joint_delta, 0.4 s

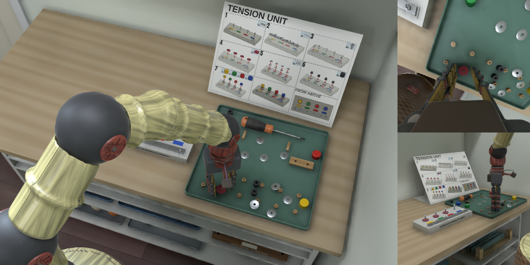R joints 10 6 36 100 0 38 -56, 521 -84 35, 0 0 -100, 72 -69 1, 39. Torso joints 141. Camera 35 -401 1153, 44 35 -83, 60 -80 -3

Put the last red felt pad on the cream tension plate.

R499503502499499495501482
